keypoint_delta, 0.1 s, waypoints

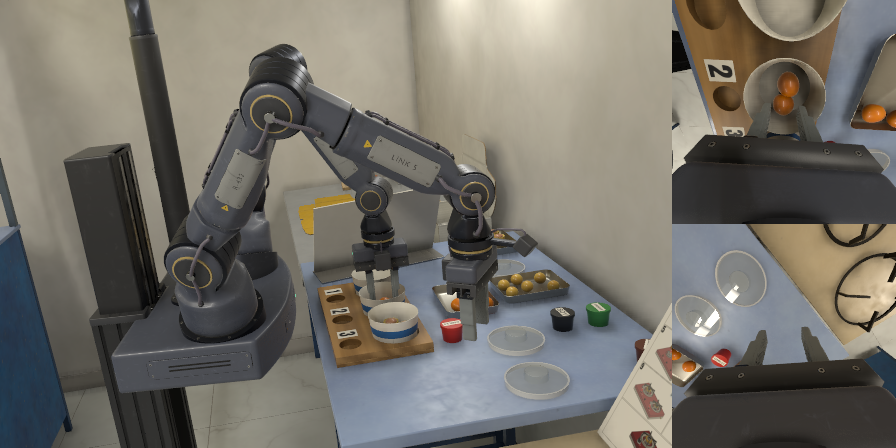R 170 481 953, 0 100 1, -50 1 -87, 49. L 39 562 1283, 0 100 0, 100 0 8, 37. Base. Camera 1472, -3 29 96, 99 11 0

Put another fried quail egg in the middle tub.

R500500502499500498499499497 L510458500503500501494500501 B500500500
